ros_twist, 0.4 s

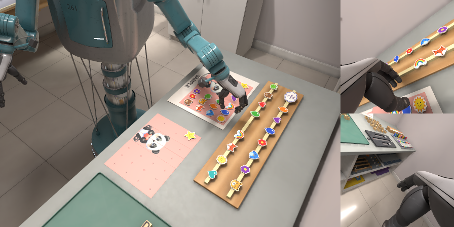R 457 -121 171, 0 0 -100, 100 0 0, 96, tips 15 -12 123, 21 106 124, 4 106 125. L 192 598 74, 1 -1 -100, -1 -100 1, 37, tips 15 -21 125, 21 -73 125, 4 -72 125. Base. Camera 915 604 781, -65 -22 -73, -32 95 0

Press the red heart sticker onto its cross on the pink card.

right_twist: {linear: {x: 0.000, y: 0.000, z: 0.000}, angular: {x: 0.00, y: 0.00, z: 0.00}}
right_gripper: {position: 0.096}
right_thumb: {thumb_x: 0.000, thumb_y: 0.000, thumb_z: 0.000}
right_index: {index_x: 0.000, index_y: 0.000, index_z: 0.000}
right_middle: {middle_x: 0.000, middle_y: 0.000, middle_z: 0.000}
left_twist: {linear: {x: -0.171, y: 0.197, z: -0.021}, angular: {x: 0.01, y: 0.00, z: 0.51}}
left_gripper: {position: 0.037}
left_thumb: {thumb_x: 0.000, thumb_y: 0.000, thumb_z: 0.000}
left_index: {index_x: 0.000, index_y: 0.000, index_z: 0.000}
left_middle: {middle_x: 0.000, middle_y: 0.000, middle_z: 0.000}
cmd_vel: {linear: {x: 0.000, y: 0.000}, angular: {z: 0.000}}
